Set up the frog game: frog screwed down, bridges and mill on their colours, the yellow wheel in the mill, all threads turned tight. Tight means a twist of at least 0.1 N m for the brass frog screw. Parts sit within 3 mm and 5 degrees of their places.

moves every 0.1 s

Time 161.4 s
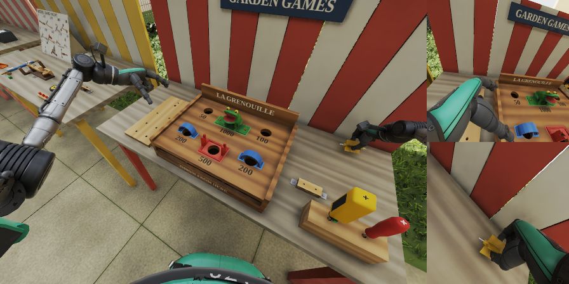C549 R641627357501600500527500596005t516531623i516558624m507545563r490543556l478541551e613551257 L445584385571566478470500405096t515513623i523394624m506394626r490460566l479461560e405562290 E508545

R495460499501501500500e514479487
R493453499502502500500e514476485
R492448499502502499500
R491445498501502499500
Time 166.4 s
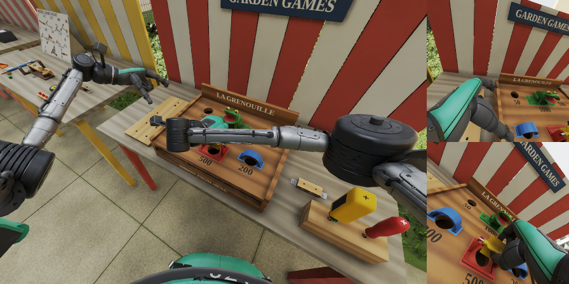C549 R497600342518596520549474583005t516531623i516558624m507545563r490543556l478541551e559550291 L445584385571566478470500405096t515513623i523394624m506394626r490460566l479461560e405562290 E508545

R500504500
R500504500
R500504500
R500505499
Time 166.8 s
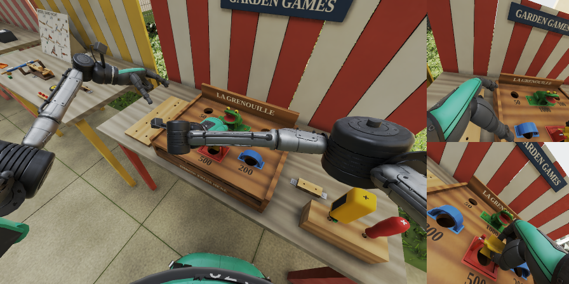C549 R497602342518596520549474583005t516531623i516558624m507545563r490543556l478541551e559551291 L445584385571566478470500405096t515513623i523394624m506394626r490460566l479461560e405562290 E508545

R500504499
Rt500512496
hold
hold
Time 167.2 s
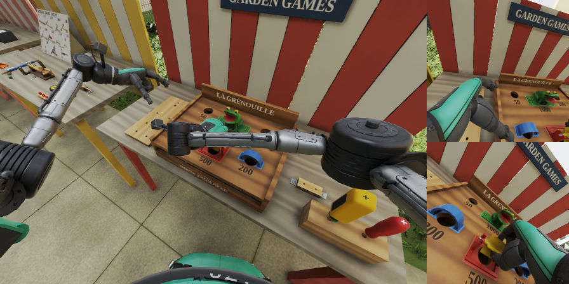C549 R497603342518596520549474583005t516532623i516558624m507545563r490543556l478541551e559552291 L445584385571566478470500405096t515513623i523394624m506394626r490460566l479461560e405562290 E508545

Rt500506499i501494498
Rt500500501i500500501
Rt500499500i500501500
Rt501499500i500501500
Rt501498499i500501499
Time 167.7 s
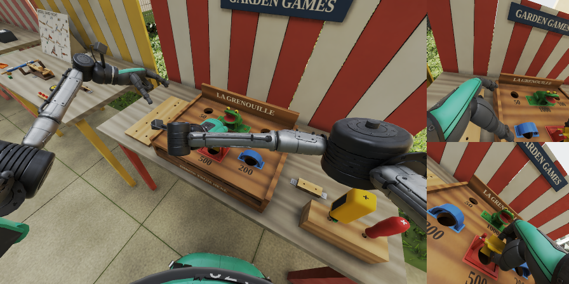C549 R497603342518596520549474583008t516530623i516561624m507545563r490543556l478541551e559552291 L445584385571566478470500405096t515513623i523394624m506394626r490460566l479461560e405562290 E508545

Rt500497500i500502500
Rt499490501i499512501m500498503r500498504l500499502
Rt499485501i499517501m500499504r500499504l501498505
Rt499482501i499520501m500499508r500498507l500499504
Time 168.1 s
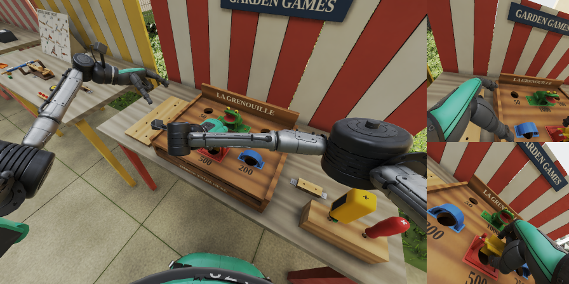C549 R497603342518596520549474583025t515518624i515574625m507544566r490542559l479540554e559552291 L445584385571566478470500405096t515513623i523394624m506394626r490460566l479461560e405562290 E508545

Rt500488500m500499507
Rt500494500i500507500m500500506r500500504l500500502
Rm500500504r500500502
R500500500r500500502
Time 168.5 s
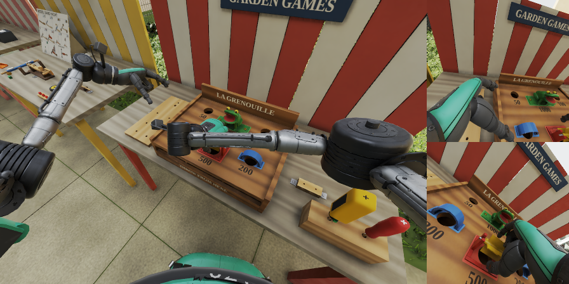C549 R497603342518596520549474583039t515510624i515584625m507543574r490541564l478540557e559552291 L445584385571566478470500405096t515513623i523394624m506394626r490460566l479461560e405562290 E508545

Rl500500502
R499494499r500500502
R497484497
R497476495l501500501e499488503
